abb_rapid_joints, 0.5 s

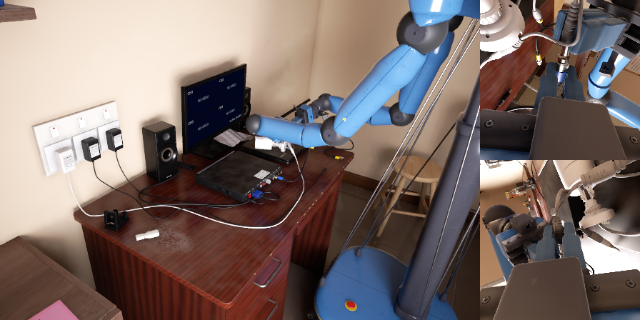R joints 3 2 90 66 -74 7, 524 -39 122, 33 87 -37, -9 -36 -93, 12. L joints -5 22 62 66 -107 -9, 476 -13 122, -39 -84 -37, -10 -36 93, 11. Torso joints 677. Base. Camera -55 1230 708, 48 -74 -48, -83 -56 3
T_ROB_R: MoveAbsJ [2.7,2.4,89.9,66.4,-74.1,6.8], vmax, fine, tool0;
T_ROB_R: g_MoveTo 12.0;
T_ROB_L: MoveAbsJ [-4.8,22.4,62.4,65.7,-106.7,-9.0], vmax, fine, tool0;
T_ROB_L: g_MoveTo 11.4;
Set_torso [676.6];
Set_base [0.0,0.0,0.0];

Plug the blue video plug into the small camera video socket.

T_ROB_R: g_MoveTo 0.0;
T_ROB_L: MoveAbsJ [-4.9,23.7,60.4,65.6,-106.1,-9.5], vmax, fine, tool0;
T_ROB_L: g_MoveTo 0.0;
Set_base [-0.1,0.1,0.0];
